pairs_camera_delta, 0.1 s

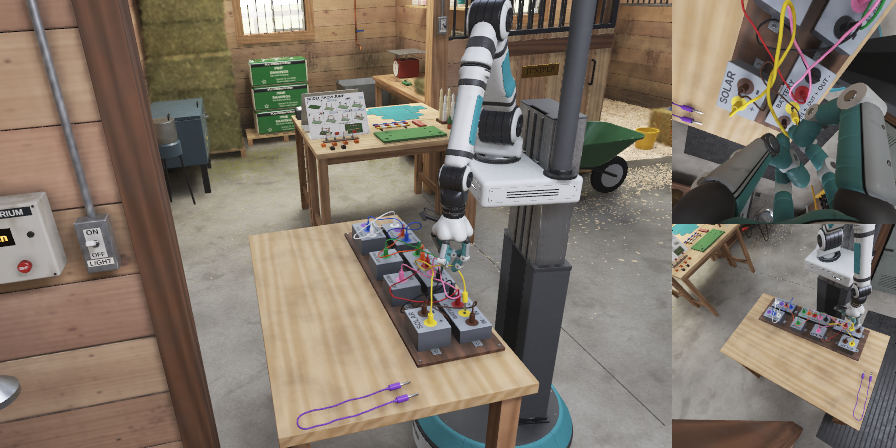R 313 111 1375, 5 91 42, 97 5 -23, 21, tips 0 28 100, 26 -8 109, 8 10 147, -9 10 147, -26 -8 108. Base. Camera 891, -5 -91 -42

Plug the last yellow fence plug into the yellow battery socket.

position x=+0 y=+0 z=+0 grip=-2 thumb thumb_x=+0 thumb_y=+0 thumb_z=-1 index index_x=+0 index_y=+0 index_z=+0 middle middle_x=-2 middle_y=+0 middle_z=-1 ring ring_x=+2 ring_y=-1 ring_z=+0 little little_x=+0 little_y=+0 little_z=+0 | base forward=+0 left=+0 turn_left=+0.0
